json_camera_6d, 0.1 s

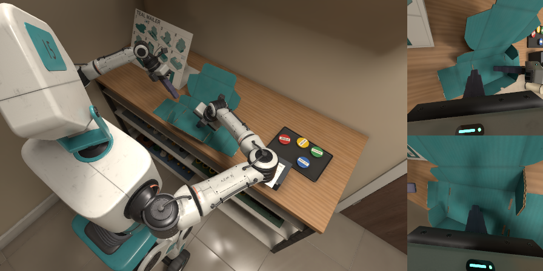R -22 -52 1103, -30 21 93, 75 65 10, 0. L -137 -197 1102, 48 64 61, 68 17 -71, 0. Base. Camera 1701, -2 -56 -83
{"right": {"position": [-0.022, -0.052, 1.103], "rotation": [0.588, -0.729, 0.350, 0.752, 0.653, 0.096], "gripper": 0.000}, "left": {"position": [-0.137, -0.197, 1.102], "rotation": [0.560, -0.751, 0.348, 0.678, 0.174, -0.715], "gripper": 0.000}, "base": [0.000, 0.000, 0.000]}

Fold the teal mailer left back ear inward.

{"right": {"position": [-0.021, -0.045, 1.114], "rotation": [0.589, -0.729, 0.349, 0.754, 0.651, 0.086], "gripper": 0.000}, "left": {"position": [-0.132, -0.230, 1.133], "rotation": [0.556, -0.761, 0.334, 0.682, 0.188, -0.707], "gripper": 0.000}, "base": [0.000, 0.000, 0.000]}
